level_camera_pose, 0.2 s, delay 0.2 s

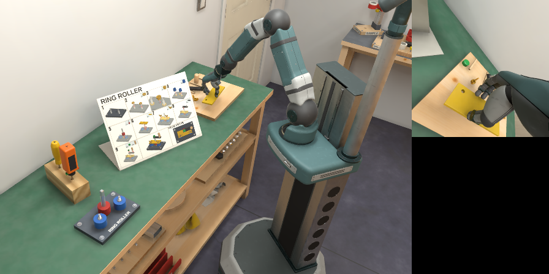R 96 1041 1674, 19 98 10, -79 9 60, 39, tips 15 19 124, 23 70 125, 4 76 125. Base. Camera 1133, 4 62 79, 100 -7 0
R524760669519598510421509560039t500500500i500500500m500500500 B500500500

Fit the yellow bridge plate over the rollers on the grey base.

R526751668540589520409536522024t504542483i497473490m500486496
